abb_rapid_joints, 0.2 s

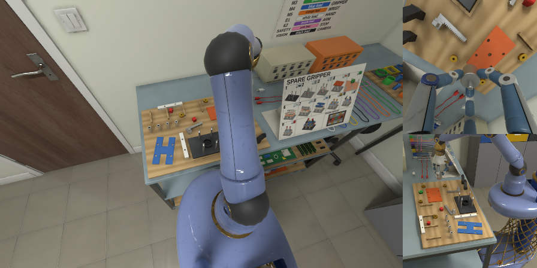R joints -6 37 -41 93 27 60 -51, 516 -191 145, 1 0 -100, 99 13 1, 29, tips 0 -22 145, 20 12 146, -19 11 146. Torso joints 517. Base. Head -15 57. Camera 8 132 727, 52 -14 -84, -27 -96 0
MoveAbsJ [-6.0,36.8,-40.9,93.2,27.3,59.8,-50.6], vmax, fine, tool0;
g_MoveTo 28.6;
Set_thumb [0.0,-22.1,145.2];
Set_index [20.0,11.7,145.7];
Set_middle [-18.7,10.9,145.5];
Set_torso [516.6];
Set_base [0.0,0.0,0.0];
Set_head [-15.4,57.2];

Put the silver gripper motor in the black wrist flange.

MoveAbsJ [-15.3,28.3,-43.8,103.5,23.1,57.5,-43.2], vmax, fine, tool0;
g_MoveTo 13.7;
Set_thumb [0.0,6.3,128.6];
Set_index [-15.7,-8.6,118.4];
Set_middle [15.3,-9.0,118.7];
Set_base [0.1,0.0,0.0];
